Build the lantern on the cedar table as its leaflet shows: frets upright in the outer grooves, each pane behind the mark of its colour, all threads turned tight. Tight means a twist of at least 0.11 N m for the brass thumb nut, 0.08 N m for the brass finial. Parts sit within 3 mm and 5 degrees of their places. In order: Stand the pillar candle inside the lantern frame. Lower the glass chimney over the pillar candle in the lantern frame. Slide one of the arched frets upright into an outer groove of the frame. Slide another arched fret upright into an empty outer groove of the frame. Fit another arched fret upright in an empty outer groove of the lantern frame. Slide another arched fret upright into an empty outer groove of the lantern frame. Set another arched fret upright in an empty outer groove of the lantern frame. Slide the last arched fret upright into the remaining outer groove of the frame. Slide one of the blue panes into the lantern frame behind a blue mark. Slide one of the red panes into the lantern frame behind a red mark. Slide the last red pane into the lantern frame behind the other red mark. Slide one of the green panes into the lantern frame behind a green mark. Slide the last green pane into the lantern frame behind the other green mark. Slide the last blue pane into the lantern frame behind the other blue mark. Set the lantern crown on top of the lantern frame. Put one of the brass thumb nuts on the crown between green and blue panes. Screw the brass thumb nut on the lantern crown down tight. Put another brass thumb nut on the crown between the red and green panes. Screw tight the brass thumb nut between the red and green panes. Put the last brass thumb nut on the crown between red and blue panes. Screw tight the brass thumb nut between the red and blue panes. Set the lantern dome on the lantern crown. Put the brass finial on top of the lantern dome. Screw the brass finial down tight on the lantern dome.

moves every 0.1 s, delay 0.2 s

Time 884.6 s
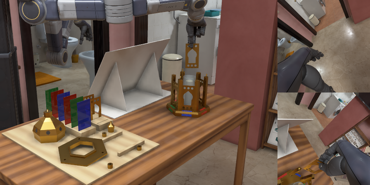C519 R558572605503600508519491598000t514541624i523552626m506554625r490542556l478542551e485529542 L425597754500600500463500407096t515512623i521394624m504394625r487393622l472396602e397604684

R497503497501507502500
R498504499
R499505499500501500500
R499505500
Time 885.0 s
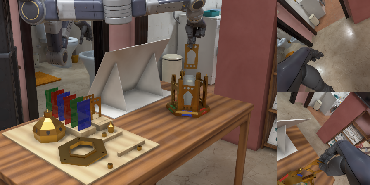C519 R558573604501600509528491596000t514541624i523552626m506554625r490542556l478542551e484530538 L425597754500600500463500407096t515512623i521394624m504394625r487393622l472396602e397604684

R498503500
hold
hold
hold
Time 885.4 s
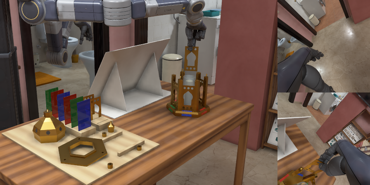C519 R557575604501600509529491595000t514541624i523552626m506554625r490542556l478542551e484531538 L425597754500600500463500407096t515512623i521394624m504394625r487393622l472396602e397604684

R499499499
R500500499
hold
R499501500
R498502500
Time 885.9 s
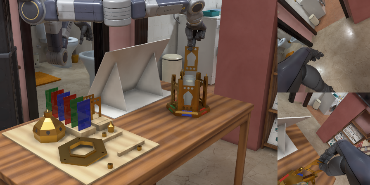C519 R558575604501600509529491595000t514541624i523552626m506554625r490542556l478542551e485531538 L425597754500600500463500407096t515512623i521394624m504394625r487393622l472396602e397604684

R498503499
hold
R499500499
hold
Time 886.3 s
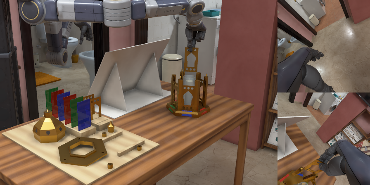C519 R558576604501600509529491595000t514541624i523552626m506554625r490542556l478542551e484532538 L425597754500600500463500407096t515512623i521394624m504394625r487393622l472396602e397604684

hold
R499513500e502503503
R499528500
R499539499
R499544499500500500500i499491496m499494497r500501500
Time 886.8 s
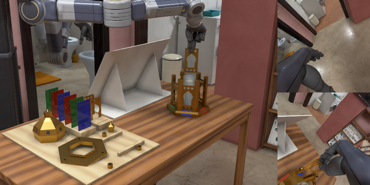C519 R558580604501600509529491595000t514541624i523552626m506554625r490542556l478542551e485534539 L425597754500600500463500407096t515512623i521394624m504394625r487393622l472396602e397604684

R498547499
R498544499
R498533500e501514509
R498521500e502507508
